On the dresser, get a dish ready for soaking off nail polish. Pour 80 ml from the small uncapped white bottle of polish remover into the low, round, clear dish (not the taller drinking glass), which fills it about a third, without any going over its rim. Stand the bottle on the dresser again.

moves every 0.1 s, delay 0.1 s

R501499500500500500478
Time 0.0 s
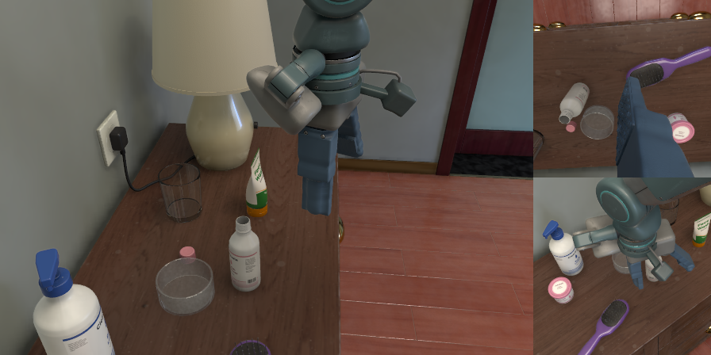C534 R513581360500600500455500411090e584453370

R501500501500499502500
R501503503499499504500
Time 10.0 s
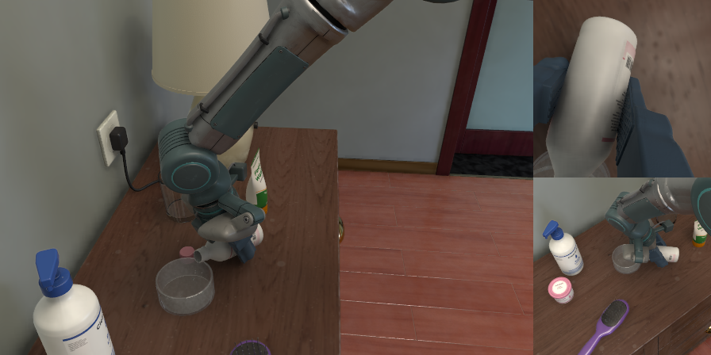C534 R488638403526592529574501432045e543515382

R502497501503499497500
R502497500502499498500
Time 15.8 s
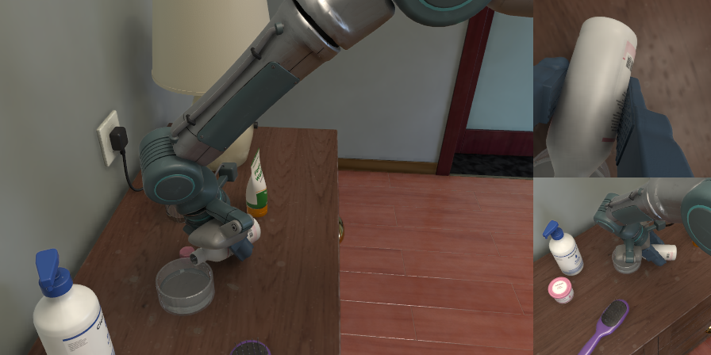C534 R487637401530590533574500433045e542518379

hold
hold
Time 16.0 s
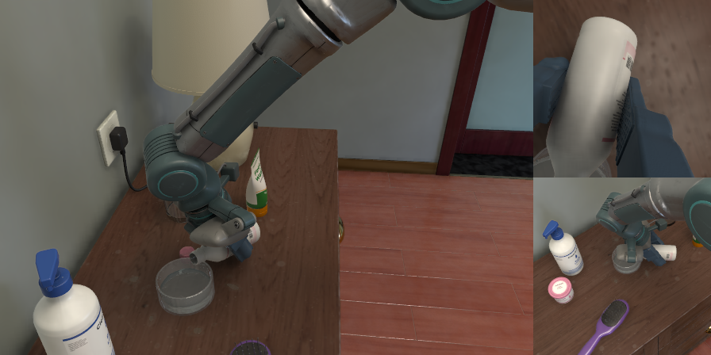C534 R487637401529590532574500433045e542517380

hold
hold
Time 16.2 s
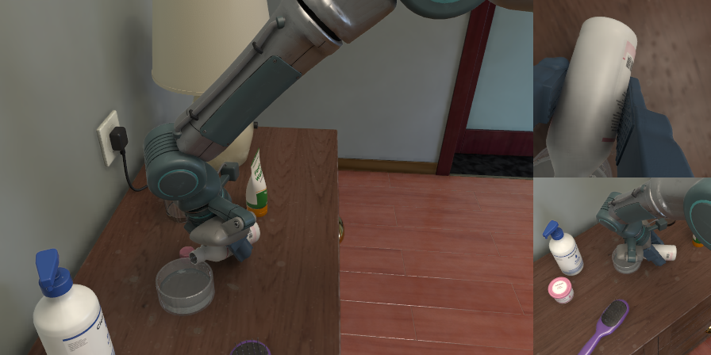C534 R487637401529590532574500433045e542517380

hold
hold
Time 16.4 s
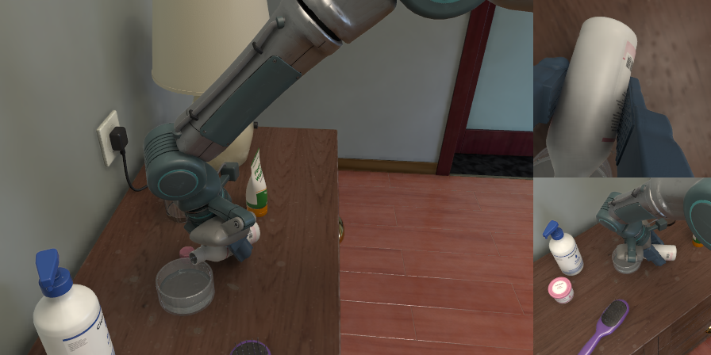C534 R487637401529590532574500433045e542517380

hold
hold
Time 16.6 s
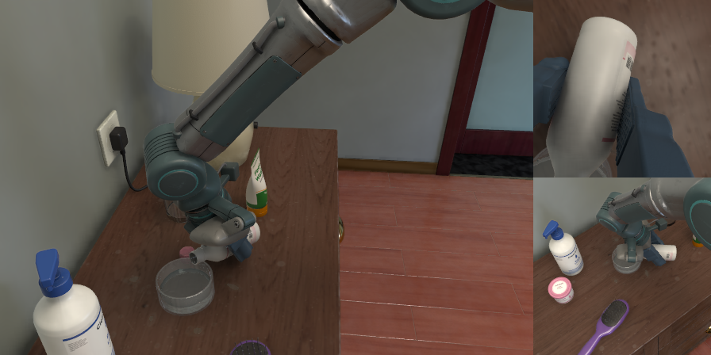C534 R487637401529590532574500433045e542517380

hold
hold
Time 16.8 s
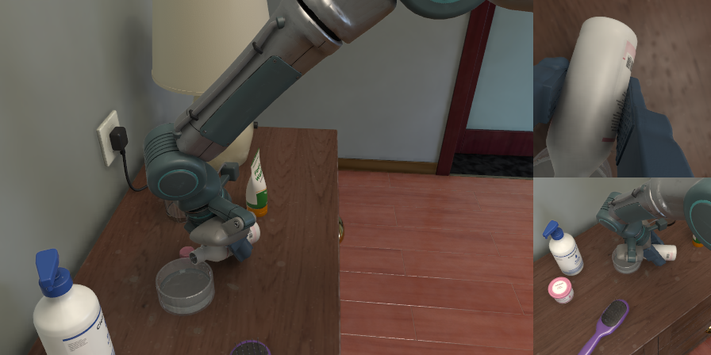C534 R487637401529590532574500433045e542517380

hold
hold
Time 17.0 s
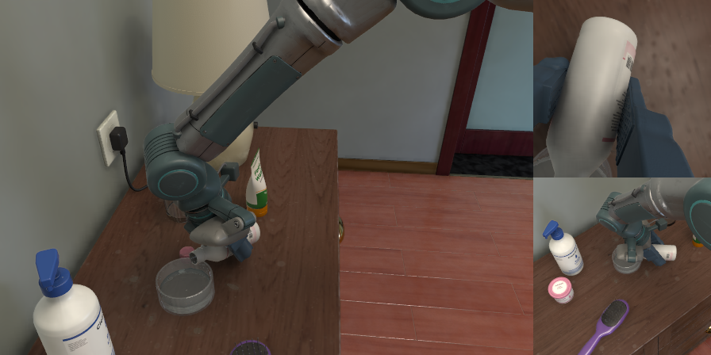C534 R487637401529590532574500433045e542517380

hold
hold
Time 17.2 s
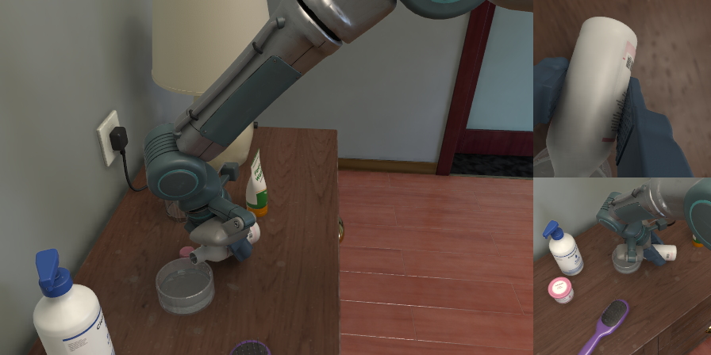C534 R487637401529590532574500433045e542517380

hold
hold
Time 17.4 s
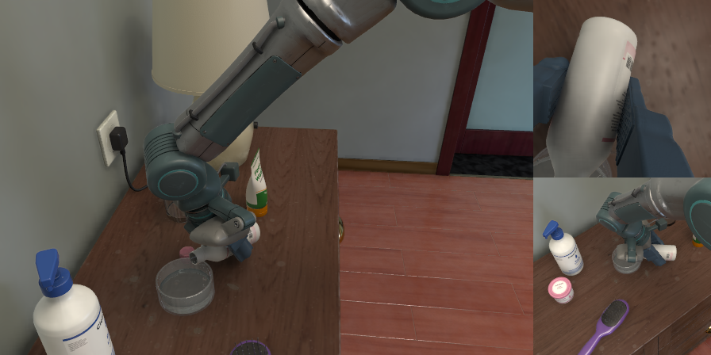C534 R487637401529590532574500433045e542517380

hold
R501501500497500503500
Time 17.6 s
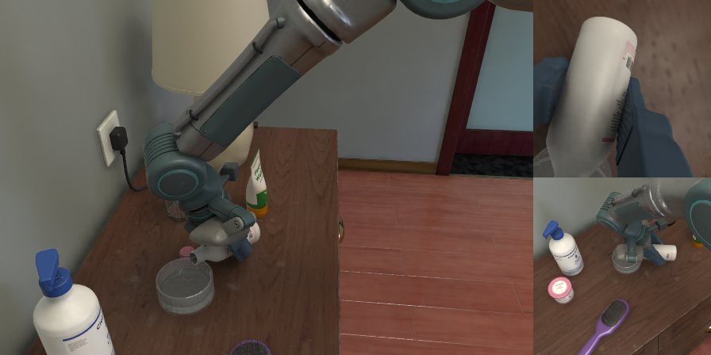C534 R487637401529590532574500433045e542517380

R501502499494500506500
R500497498490500509500
